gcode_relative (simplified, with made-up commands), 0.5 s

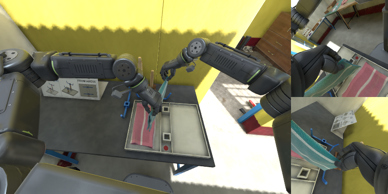R 577 -12 239, 0 0 -100, 22 97 0, 3, tips 14 34 103, 17 50 105, 3 50 105, -11 45 102, -23 46 92. L 365 37 239, 0 1 -100, 22 97 1, 3, tips 14 -34 103, 17 -50 105, 3 -49 105, -10 -44 102, -24 -45 92. Base. Camera 131 15 613, 63 12 -77, 19 -98 0

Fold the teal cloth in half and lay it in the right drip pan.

T1 G91 G1 X-18.4 Y-51.0 Z-44.1 A0.3 B-0.2 C12.6 S0.0
T2 G91 G1 X-23.2 Y-100.3 Z-44.0 A0.3 B0.1 C12.7 S0.0
T2 M100 (index) -0.4 1.3 0.3
T2 M100 (middle) 0.3 1.1 0.2
T2 M100 (ring) 0.0 1.2 0.1
